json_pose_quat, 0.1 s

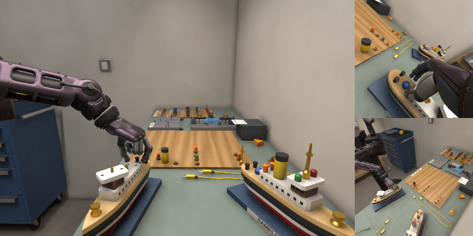R 216 -601 115, 6 -3 -100, 57 -82 6, 31, tips 13 16 104, 20 59 106, 5 59 105, -8 34 55, -18 33 49. Base. Camera -120 -993 357, 77 58 -26, 60 -80 -1
{"arm": {"position": [0.216, -0.601, 0.115], "rotation": [0.022, 0.954, 0.298, 0.023], "gripper": 0.031, "thumb": [0.013, 0.016, 0.104], "index": [0.020, 0.059, 0.106], "middle": [0.005, 0.059, 0.105], "ring": [-0.008, 0.034, 0.055], "little": [-0.018, 0.033, 0.049]}, "base": [0.000, 0.000, 0.000]}

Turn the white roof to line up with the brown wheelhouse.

{"arm": {"position": [0.216, -0.599, 0.133], "rotation": [0.021, 0.950, 0.311, 0.024], "gripper": 0.028, "thumb": [0.013, 0.019, 0.104], "middle": [0.005, 0.060, 0.105]}}
